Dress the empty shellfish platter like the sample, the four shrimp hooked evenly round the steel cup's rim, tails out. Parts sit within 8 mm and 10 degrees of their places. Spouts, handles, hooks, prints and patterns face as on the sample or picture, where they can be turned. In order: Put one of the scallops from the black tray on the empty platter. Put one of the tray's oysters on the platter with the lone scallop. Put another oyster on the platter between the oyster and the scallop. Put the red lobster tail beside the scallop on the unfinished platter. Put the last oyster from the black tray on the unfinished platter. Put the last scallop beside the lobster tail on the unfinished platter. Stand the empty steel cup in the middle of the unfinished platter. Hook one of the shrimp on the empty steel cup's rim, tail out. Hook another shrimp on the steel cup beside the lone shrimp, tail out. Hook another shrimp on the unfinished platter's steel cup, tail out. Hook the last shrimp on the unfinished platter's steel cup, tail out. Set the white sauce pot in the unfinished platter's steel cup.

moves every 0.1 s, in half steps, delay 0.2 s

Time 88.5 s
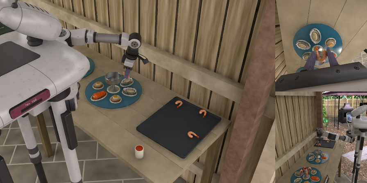C536 R482716596473595513480508402037e408655580

R437514593511490538500e537488498
R448520580510490533500
R463526557506494523500
R479528532503496514500
R491522513
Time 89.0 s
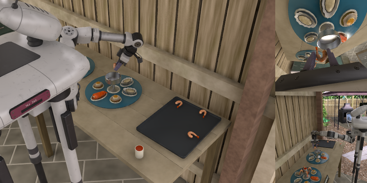C536 R468719616446583516486510401037e414653580

R497512505
R499506502
hold
hold
R500500500502500501500
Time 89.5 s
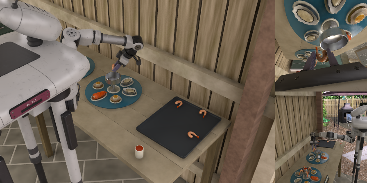C536 R466723619443580516487510401037e416656581

hold
hold
R500508500
R501516498
R501522498499502497500
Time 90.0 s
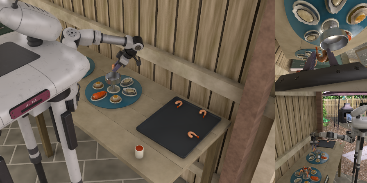C536 R466723619442580517487511401037e416656581

R501522498
R498522499
R500522500
R502520501
R502516501
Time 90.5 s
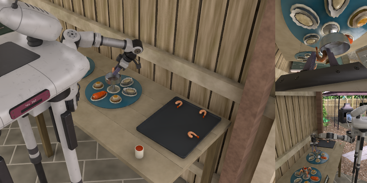C536 R466729619443581517486511402037e416658582

R500514500
R499510502500500500512
hold
hold
R500500500
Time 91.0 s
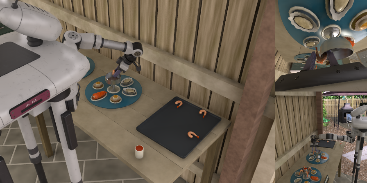C536 R467733619444581517486511402037e416661583

hold
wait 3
R501492498
R501480498
R500462500
R500450500
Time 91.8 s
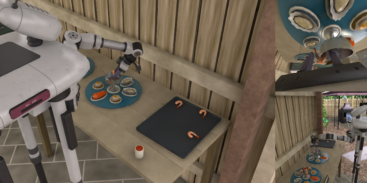C536 R467732619444581517486511402049e416660583

R502456497501500498500
R508472491501502496500
R529490471498508489500
R551500447493514481500
R571504427491520473500
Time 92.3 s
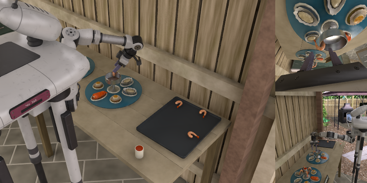C536 R468722618445582518485512402049e415655581

R583506416489522469500
R587504411487524468500
R589504408486524467500
R590506406484524466500
R590510406481524466500
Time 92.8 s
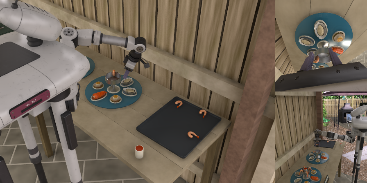C536 R487722599470594519470509405049e415655581

R588516405480524468500
R588522405479522470500
R589526403479522470500
R587530404479524470500
R587530404476524470500
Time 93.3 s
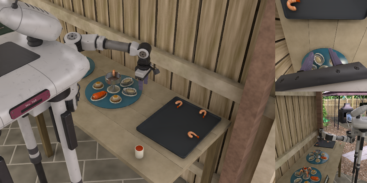C536 R511725573502600506452506413049e420664584

R586530401475522472500
R586530401474522474500
R585530403474522474500
R585528403473522475500e556584491
R583528402473522475500
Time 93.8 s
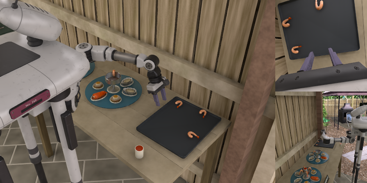C536 R534733547527595482435504424049e432680586

R583528402472522477500
R581526402471522479500
R576524409472520481500
R566522421475516484500
R545516446482510488500
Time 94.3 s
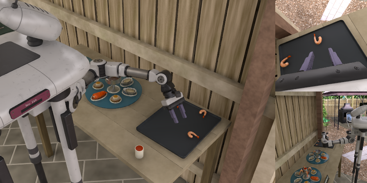C536 R559741517539577449420501440049e453706578

R523508472490506493500
R509504489
hold
hold
hold
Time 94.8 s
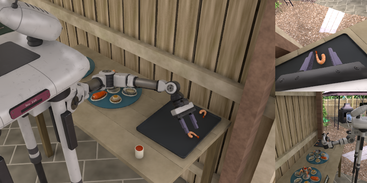C536 R568744507540567438416500446049e459712574

R502508504
R506518506498498499500
R507526507
R509528508
R506526506
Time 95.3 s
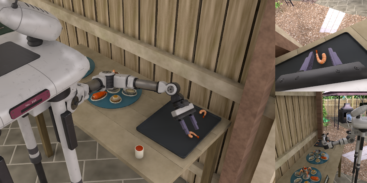C536 R569747508541567438416500445049e458714573

R502522501500500500497
R500516500
R500512500500500500496
R500508500
R500504500500500500497
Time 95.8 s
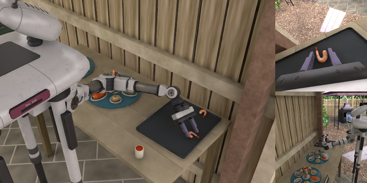C536 R569752509541567438416500445045e459717573

hold
R500500500500500500497
hold
R500498500500500500497
hold
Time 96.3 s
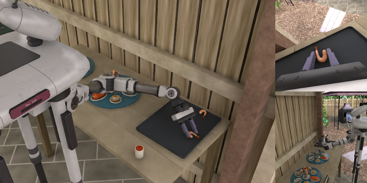C536 R569753509541567438416500445039e458717572

hold
hold
R500494500
R500482500
R499460502
R494440506502500501500
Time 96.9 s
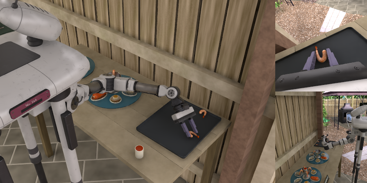C536 R569752509541567438416500445036e458717572

R481430518508504505500
R463428535516508508500
R441428557526512512500
R423430574532516516500
R415436583535518516500
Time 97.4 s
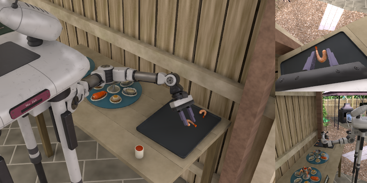C536 R563735515536573442414501448036e458706576

R414444585537518517500
R414466585538518515500
R415486586539518513500
R414498587539516513500
R414502587538516511500
